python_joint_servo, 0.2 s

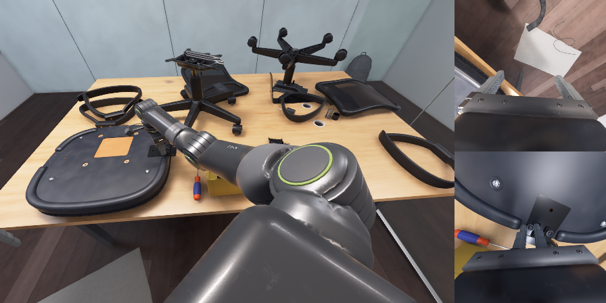R joints 55 17 40 16 -95 105, 688 -308 97, 0 0 -100, 96 -28 0, 16. L joints 49 11 69 14 -116 8, 641 235 162, 0 0 -100, 0 100 0, 110. Torso joints 722. Camera 110 -62 683, 44 -53 -73, -76 -65 0
right.servo_j([0.953, 0.301, 0.698, 0.279, -1.650, 1.833])
right.gripper.move(0.016)
left.servo_j([0.849, 0.198, 1.199, 0.239, -2.024, 0.146])
left.gripper.move(0.110)
torso.move(0.722)

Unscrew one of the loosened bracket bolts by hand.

right.servo_j([0.957, 0.300, 0.688, 0.279, -1.647, 2.348])
